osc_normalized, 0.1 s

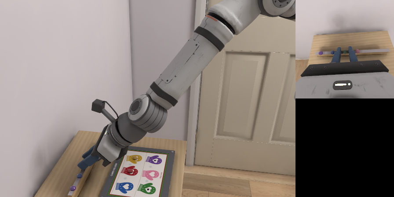R 835 198 51, 72 -12 -68, -17 -99 0, 24. Camera 683 790 548, -1 -88 -48, -100 2 -1

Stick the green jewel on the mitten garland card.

[-0.002, 0.000, 0.006, 0.000, 0.000, 0.000, 0.56]
